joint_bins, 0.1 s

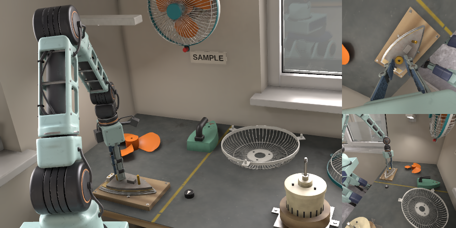R joints -6 29 -2 114 0 37 -118, 471 30 76, 0 -1 -100, -85 -52 0, 34. Torso joints 321. Camera -665 -384 793, 90 17 -41, 13 -98 -11

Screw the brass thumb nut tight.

137 129 139 127 118 129 94 62 128
